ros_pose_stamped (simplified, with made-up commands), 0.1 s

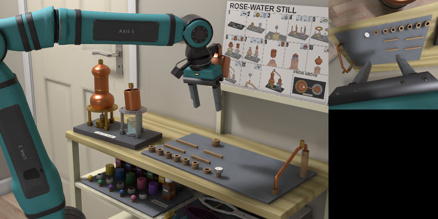R 465 -153 203, 22 -3 -97, -19 98 -7, 70. Camera -443 -1133 598, 58 76 -29, 80 -61 0
pose: {position: {x: 0.4650, y: -0.1534, z: 0.2027}, orientation: {x: -0.100, y: 0.988, z: -0.026, w: 0.111}}
gripper: {position: 0.0700}

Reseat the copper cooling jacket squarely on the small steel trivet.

pose: {position: {x: 0.4558, y: -0.0819, z: 0.2158}, orientation: {x: -0.107, y: 0.991, z: -0.033, w: 0.080}}
